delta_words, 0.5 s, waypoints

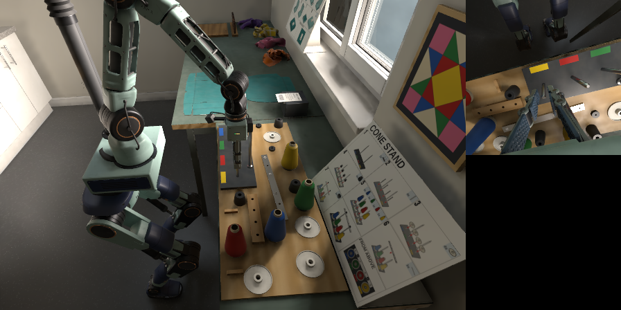R -6 622 653, 0 100 -1, -6 1 100, 24. Base. Camera 727, -2 67 74, 100 3 0

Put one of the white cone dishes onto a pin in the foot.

R right 36 up 71 near 51 tipaway 0 open 19 B500500500
